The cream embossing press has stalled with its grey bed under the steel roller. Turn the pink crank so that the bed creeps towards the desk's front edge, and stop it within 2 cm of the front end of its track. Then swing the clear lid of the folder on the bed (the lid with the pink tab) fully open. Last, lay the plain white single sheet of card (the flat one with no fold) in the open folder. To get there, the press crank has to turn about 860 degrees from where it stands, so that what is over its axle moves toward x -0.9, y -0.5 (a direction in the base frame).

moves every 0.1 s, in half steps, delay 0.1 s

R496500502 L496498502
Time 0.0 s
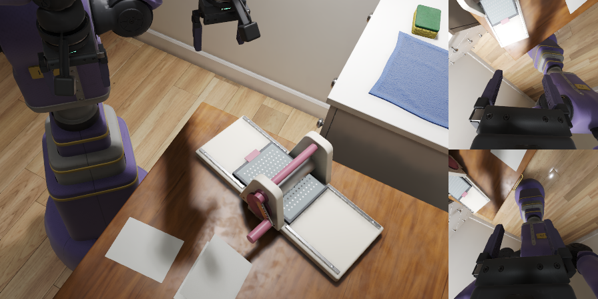C554 R453639380500600500404500472068e403609400 L508642411500600500404500472068e499612464

L501500503500498500500
L510506504498490496500
L527516505494476494500e518518504
L545528507493462493500e532534508
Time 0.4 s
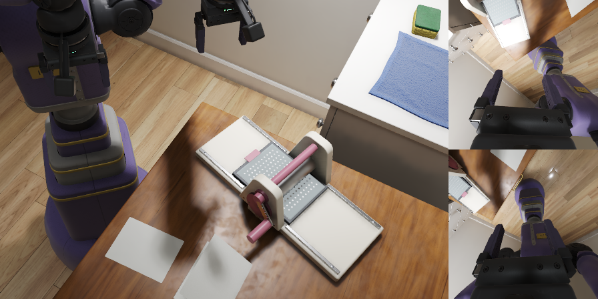C554 R453639380500600500404500472068e403609400 L510643411501600499406501467068e500612464

L561542508489448491500e539546513
L572556502483436489500e544558516
L574568495477428488500e548572514
L572576483472422487500e548584506
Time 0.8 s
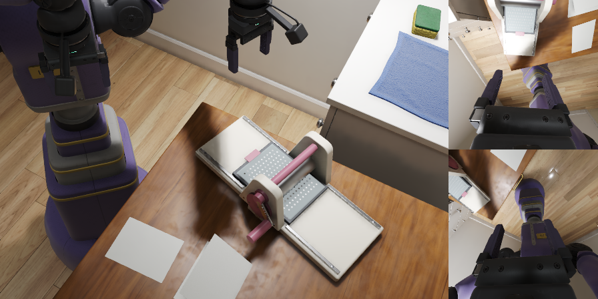C554 R453639380500600500404500472068e403609400 L525654411510599491428501431068e508622468

L564580469467420489500e544594497
L550580451459422491500e539602487
L532574433451426495500e532608475
L511560418443434500500e524608465
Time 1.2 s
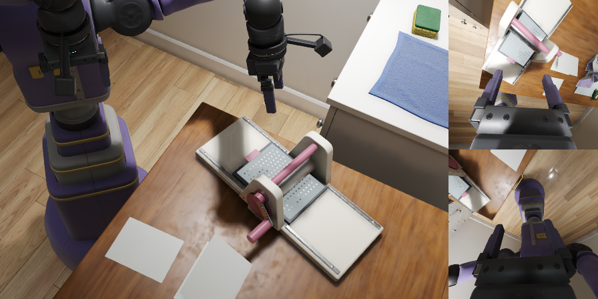C554 R453639380500600500404500472068e403608400 L538671402526593475478480404068e518643468

L492544408439440504500e512600458
L476524402434448508500e502590447
L463504404434460511500
L455490413439468514500
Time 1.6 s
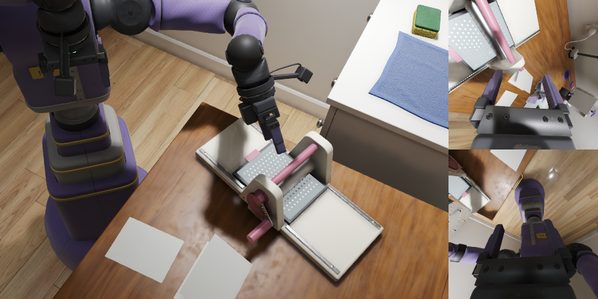C554 R453639380500600500404500472068e403609400 L536680381538577449520439423068e521664458

L453480428446476515500
L458478446455484515500e488536462
L468480464468492510500e491520473
L481488481482496506500
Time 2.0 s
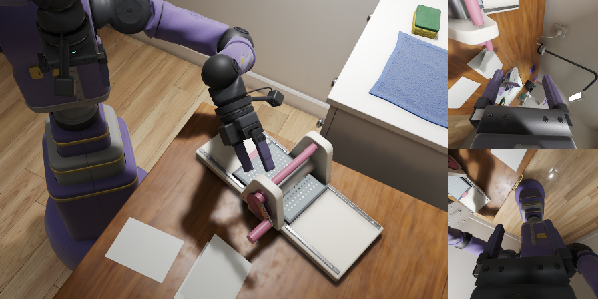C554 R453639380500600500404500472068e403609400 L527677367540559430538420454068e518675448

L492494495
hold
hold
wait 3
L495496504
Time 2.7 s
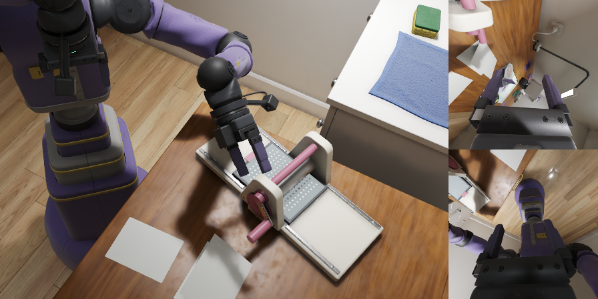C554 R453639380500600500404500472068e403609400 L526675365540556428540418459068e517677446

hold
hold
L495518497508494498468
L493540489515486498500
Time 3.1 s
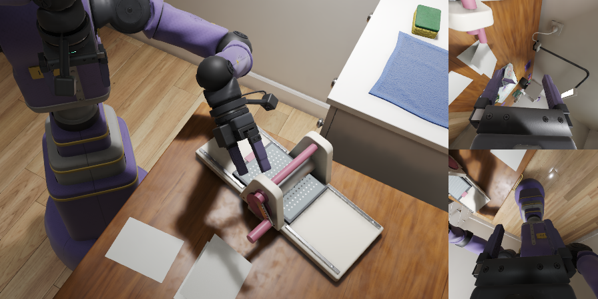C554 R453639380500600500404500472068e403608400 L526677365542558430540419457068e517678445

L489560479524478496500
L488576474531472496500
L486580473534472495500
L489580476532474494500
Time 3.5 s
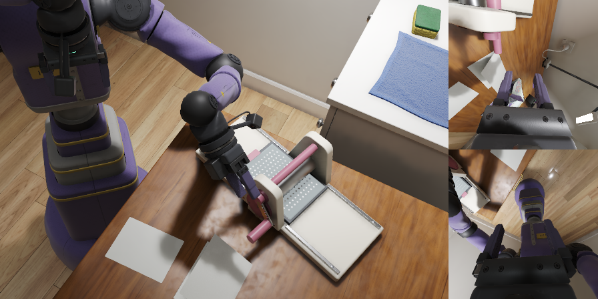C554 R453639380500600500404500472068e403609400 L524691360553568450546427450036e513682434

L499576483524478496500
L507570488515486498500e476512471
L514566492510492499500e483510485
L519564496507494500500e485512490
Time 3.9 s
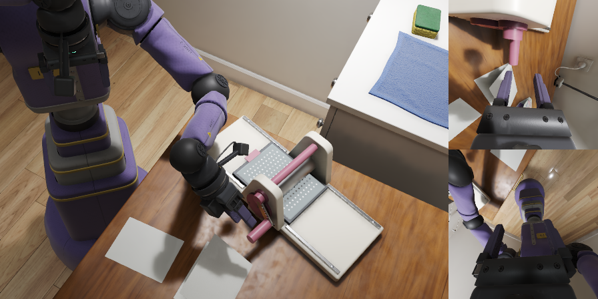C554 R453639380500600500404500472068e403608401 L525707355561573470552434445036e505686424

L520554494e486510492
L520542494
L520534494500500500500
L520528494
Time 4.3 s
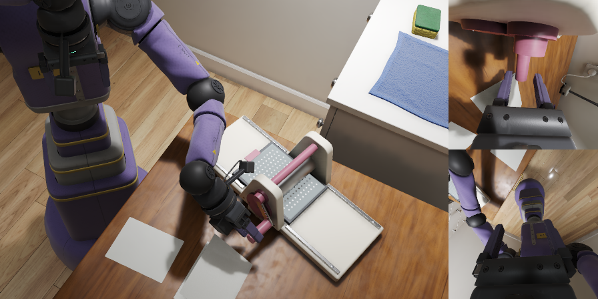C554 R453639380500600500404500472068e403608401 L530719353562574473553436445036e503688423

L515520495
L510514499
hold
L499500502
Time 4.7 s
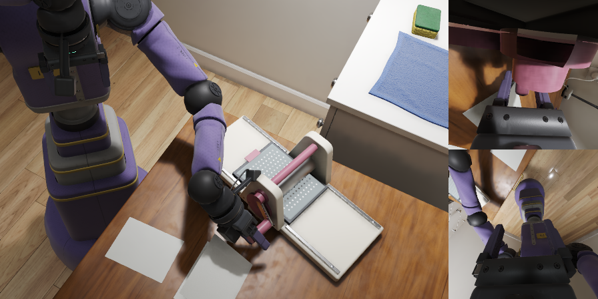C554 R453639380500600500404500472068e403608401 L533724352562574473553436445036e502689422

hold
hold
L498496503500500500497
L498496503500500500496
hold
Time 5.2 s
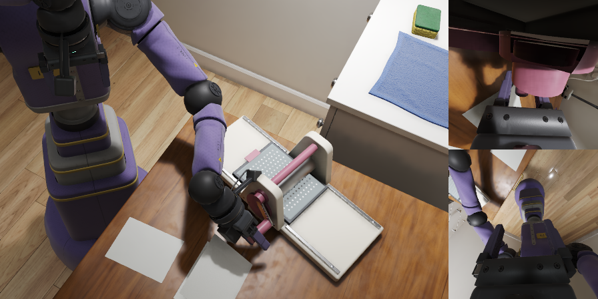C554 R453639380500600500404500472068e403608401 L534724352562574473553436445032e501689421

L496498502500500500497
hold
L496498502500500500497
hold
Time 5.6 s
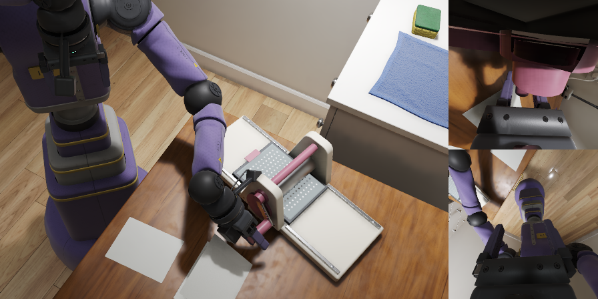C554 R453639380500600500404500472068e403608401 L533724352562574473553436444026e501689421

L498496503500500500497
hold
L499498502498500499497
hold
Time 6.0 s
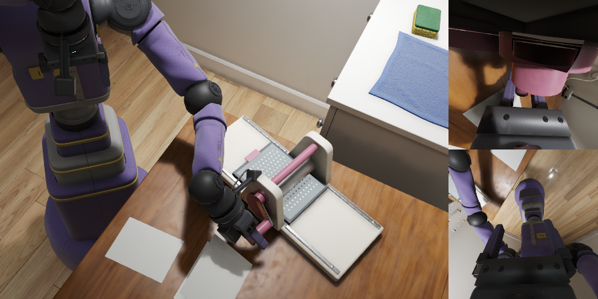C554 R453639380500600500404500472068e403608401 L534724352562574473553436445021e502689422

L496498502500500500497
hold
hold
L500496500500500500496
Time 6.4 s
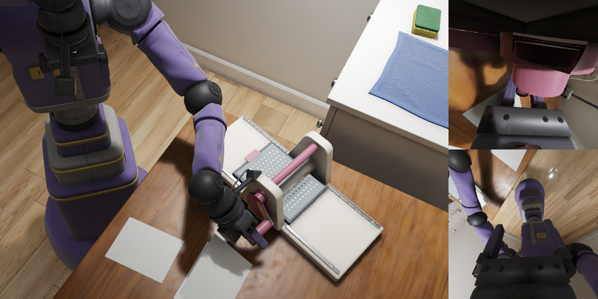C554 R453639380500600500404500472068e403608401 L534724352562574473553436445021e502689422

L506484490500498500508
L514468481
L514448481
L508430486
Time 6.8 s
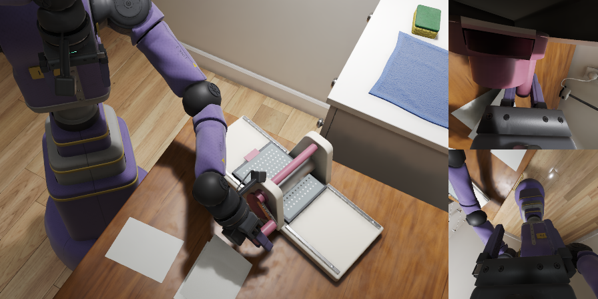C554 R453639380500600500404500472068e403609401 L536720349562574474553436445021e501687419

L497424501
L486424515
L472430530e520482513
L459436543
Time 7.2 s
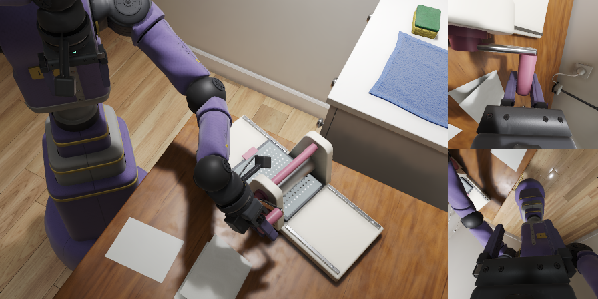C554 R453639380500600500404500472068e403608401 L535704350562574473553436445021e503682417

L448452553
L442466558
L441484560
L444504559
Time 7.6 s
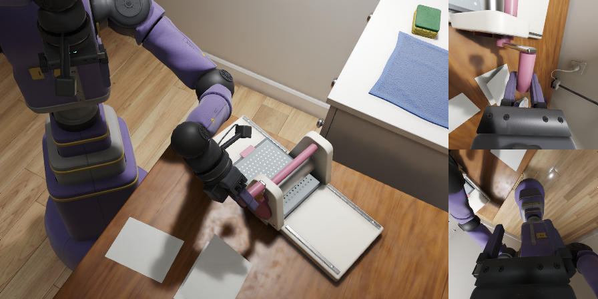C554 R453639380500600500404500472068e403608401 L524696361562574473553435445021e507682423

L449528551
L460546541
L474562526
L488570511e495522523
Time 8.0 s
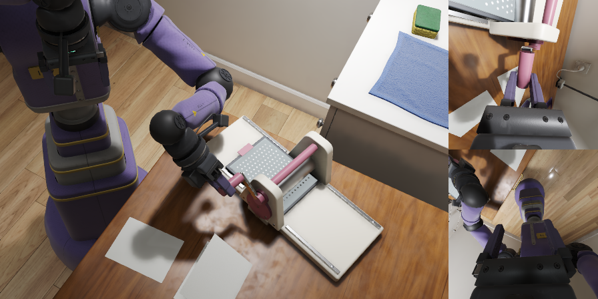C554 R453639380500600500404500472068e403608401 L515703371562573473553435445021e508688430

L502572497
L518570483
L532562468
L545550455
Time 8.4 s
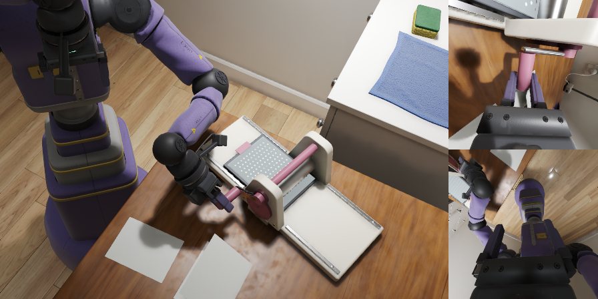C554 R453639380500600500404500472068e403609400 L517719369562574474553436445021e506692434

L553528446
L558506442
L555482442
L548470450
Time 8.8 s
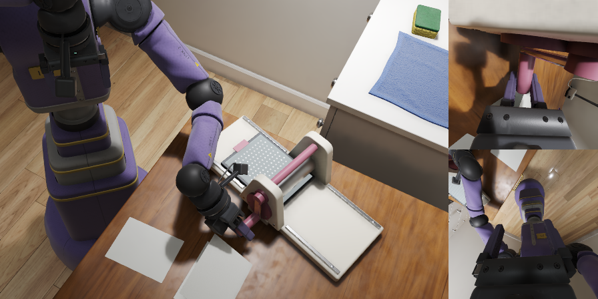C554 R453639380500600500404500472068e403608400 L529726356562574474554436445021e502692427

L539452461
L527438472
L513426487e507462474
L500420500e513464487
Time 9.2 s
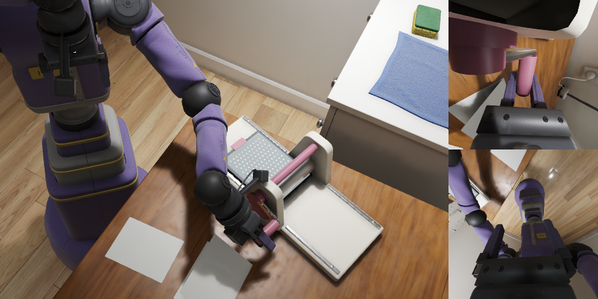C554 R453639380500600500404500472068e403608401 L537714348562574474553436445021e502683417

L484422514
L473430528
L457440542
L448448553
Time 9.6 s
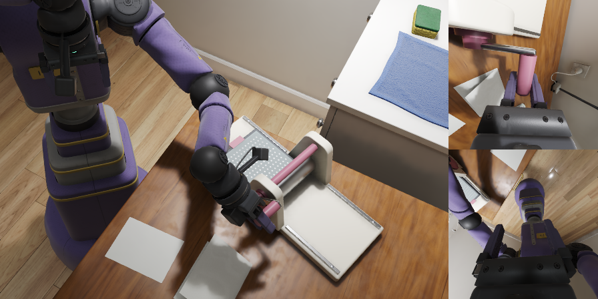C554 R453639380500600500404500472068e403608401 L533701352562574473553436445021e505681419

L442466558
L442484558
L443506557e507516526
L448526553
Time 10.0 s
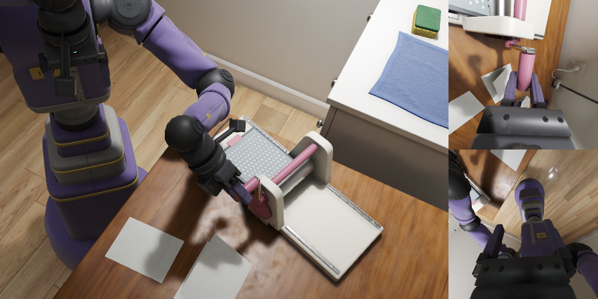C554 R453639380500600500404500472068e403608401 L522696364562574473553435445021e508683425

L458546540
L471562527
L488570511
L504574498
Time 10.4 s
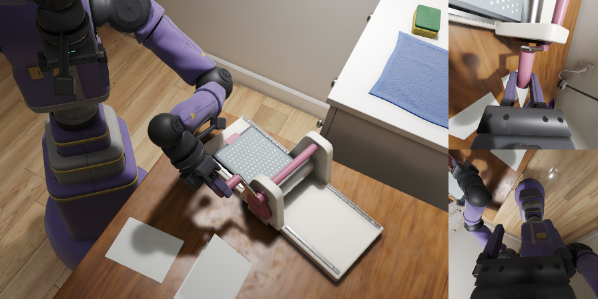C554 R453639380500600500404500472068e403609401 L514707371562574473553435445021e508689431

L519570481
L532562468e489506491
L543546454e490498475
L554530444e487494461
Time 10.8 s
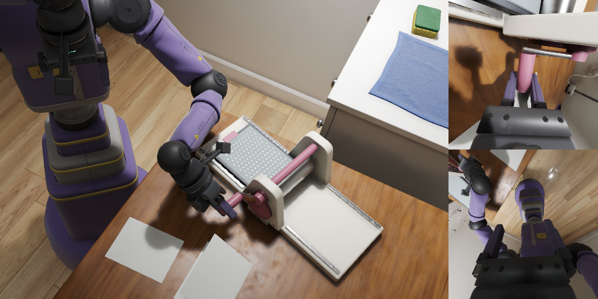C554 R453639380500600500404500472068e403609400 L519723366562574474554436444021e505693433

L559506440498500499508e485484453
L555482442
L544466452
L537450460
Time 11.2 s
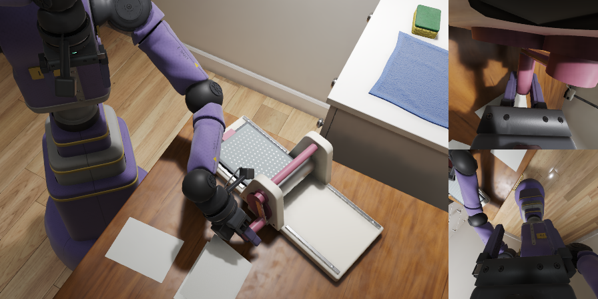C554 R453639380500600500404500472068e403608401 L532725353562574475554436444021e502690424

L527436472
L514428485
L499424502
L486424515
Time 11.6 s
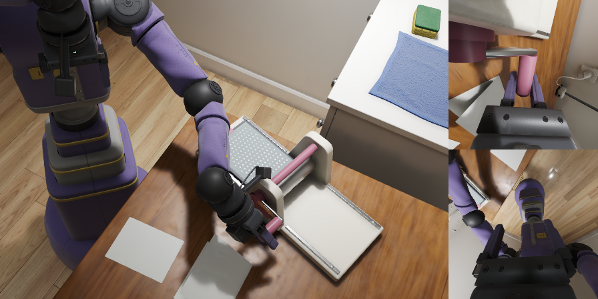C554 R453639380500600500404500472068e403608401 L537712348562574474553436445021e501683417

L470428529
L461436539e519490519
L460456541e516494520
L465470537
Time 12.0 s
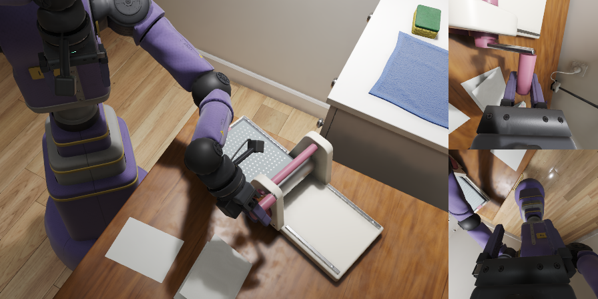C554 R453639380500600500404500472068e403608401 L531698354562574473553436445021e506680420

L478484524
L489492510
L495494504
hold
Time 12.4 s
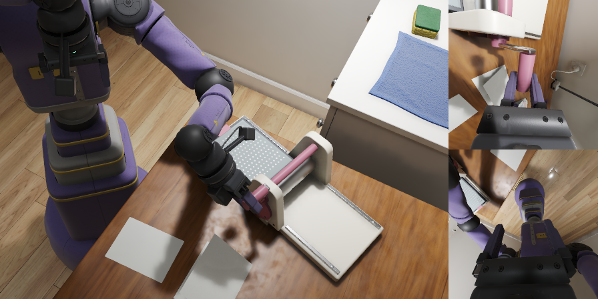C554 R453639380500600500404500472068e403608401 L527696358562574474553436445021e507681422

L496498502
hold
hold
hold
L498498503500500500511
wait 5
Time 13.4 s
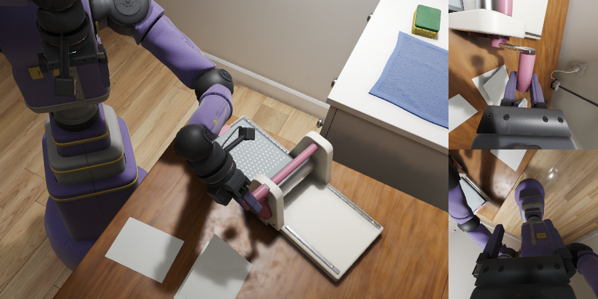C554 R453639380500600500404500472068e403608401 L527696358562574474553436445023e507681422

L496496502
L488486504
L478474510
L472468511
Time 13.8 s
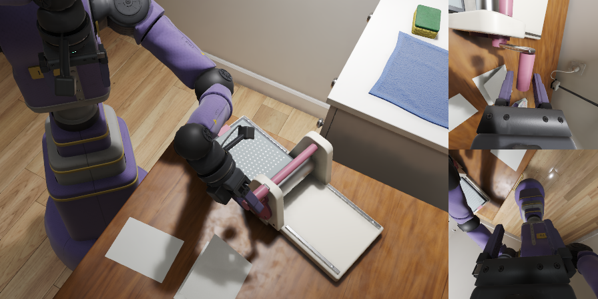C554 R453639380500600500404500472068e403608401 L527695358562574474553436445032e507681422

L473468514
L482482522493504503500
L492500535490510505500
L499514558485518509500
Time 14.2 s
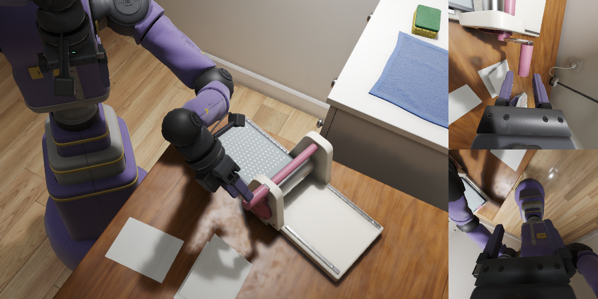C554 R453639380500600500404500472068e403608401 L522690362560574470553435446032e509681426

L501520578477524514500e544508629
L499514570479522511500e539486623
L496508547487514506500e524472586
L497508531492510505500
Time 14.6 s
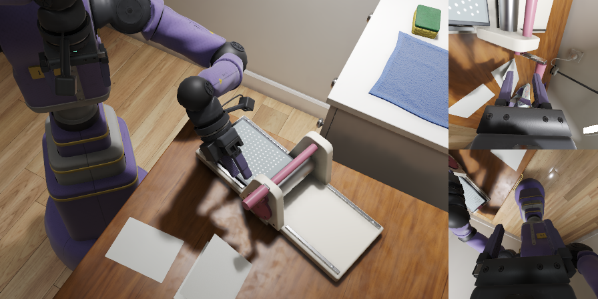C554 R454639381500600500404500472068e403608401 L522693376549573452550431447032e516681446

L498506529492508505500
L498504529491510506500
L495506530491512506500e500470557
L492508532490512505500e485510554
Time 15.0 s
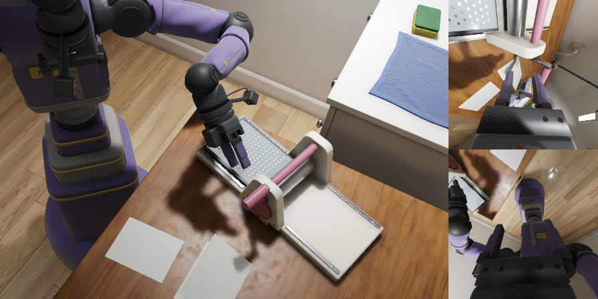C554 R453639380500600500404500472068e403608400 L522695382541571443548430448032e519671464

L494512548486516508500
L500514568482520510500
L500518583480520509500
L492524592482520510500
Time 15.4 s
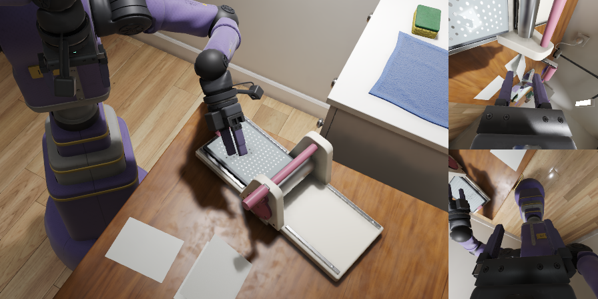C554 R453639380500600500404500472068e403608400 L521697392530567432547428449032e509684477

L486528598485516509500
L482530597490510505500
L476534596493508503500
L474536595496506502500e396494541
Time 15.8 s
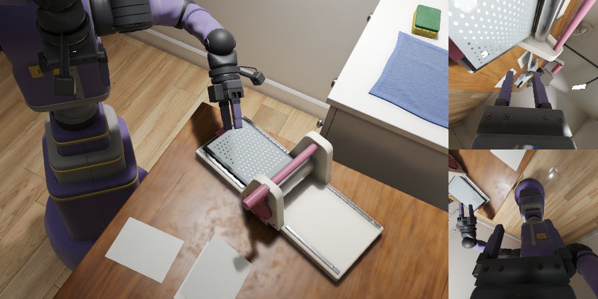C554 R453639380500600500404500472068e403608400 L519703413517559421545424453032e484691497

L477540582496504502500e405508516
L481546557496504502500e432514500
L485544531
L492536509
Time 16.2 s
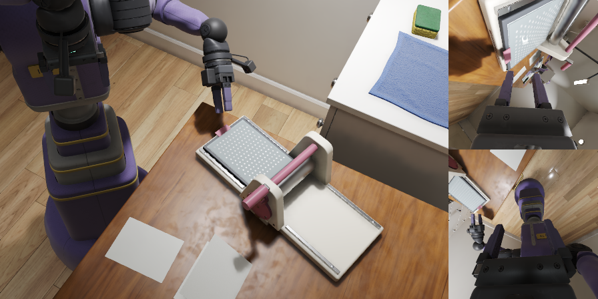C554 R453639380500600500404500472068e403609400 L514711430514557419544423454032e463691502

L497522498
L498510499
hold
hold
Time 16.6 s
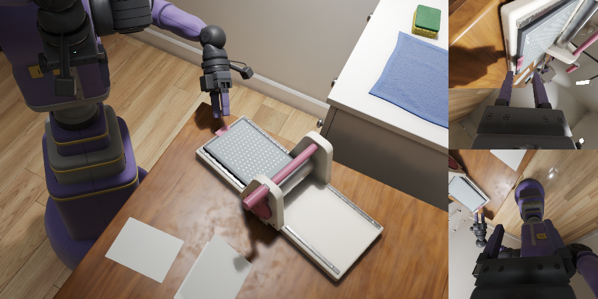C554 R453639380500600500404500472068e403609400 L514717431514557419545423454032e461693501

L496502495
L497508489
L501512484499502502500
L502512482
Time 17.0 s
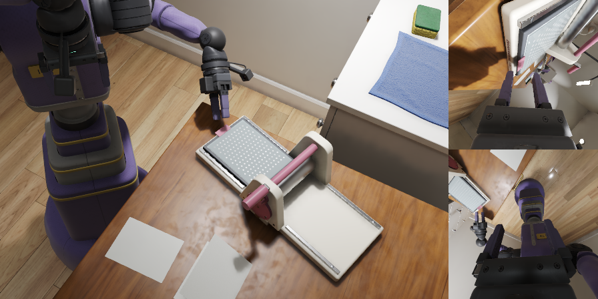C554 R453639380500600500404500472068e403609400 L514718429513557419545423454032e462693501

L502512485
L500508488
L498506492
L499502494
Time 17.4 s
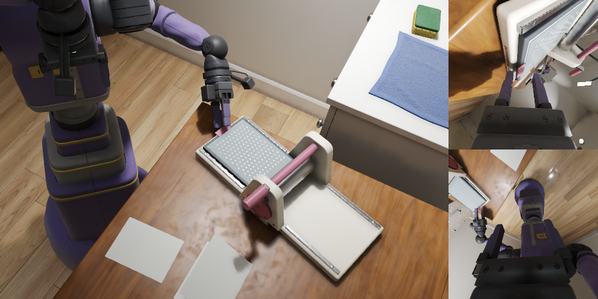C554 R453639380500600500404500472068e403609400 L515721426512557419545424454032e464696499

L500494496
L503484495
L503470495
L503456495
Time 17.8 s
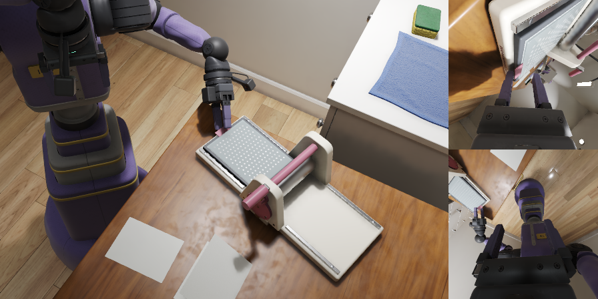C554 R453639380500600500404500472068e403609400 L515720424512557419545424454032e466696498

L507440493
L513428487
L522418476
L529414469
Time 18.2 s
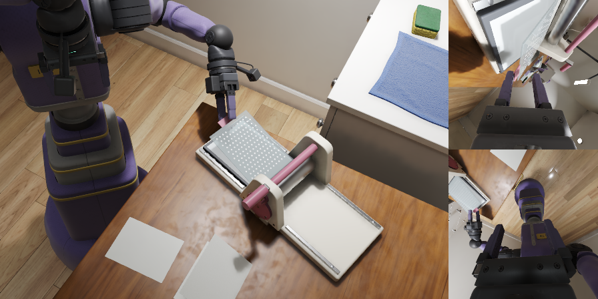C554 R453639380500600500404500472068e403609400 L517708422512557419545424453032e473693499

L536416461
L542420456
L548430450
L551438445
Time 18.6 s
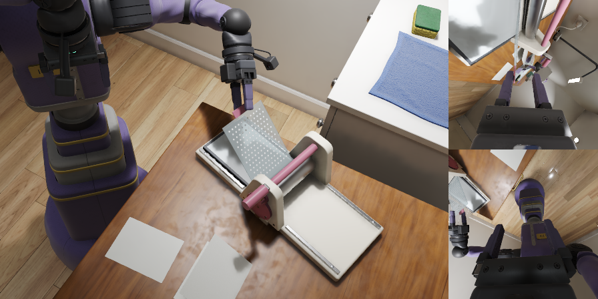C554 R453639380500600500404500472068e403609400 L525690414512557419545424453032e492687495

L555450442
L556462441
L554476444
L550484451
